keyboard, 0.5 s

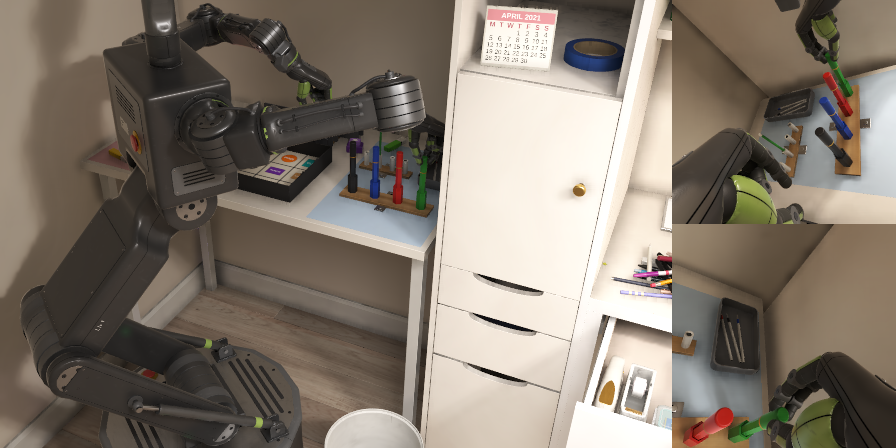R 199 865 1593, 0 100 -1, 82 1 57, 5, tips 17 38 124, 24 58 125, 7 58 125, -10 41 57, -21 41 52. L -50 813 1719, 0 100 0, -98 0 -17, 8, tips 15 -30 125, 16 -63 126, 6 -43 74, -10 -40 66, -22 -39 59. Base. Camera 1006, 0 55 84, 100 0 0

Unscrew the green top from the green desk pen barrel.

R> d1 f1 q21 x5 thumb -1 -1 1 ring 0 2 -1 little -1 2 -2 L> x1
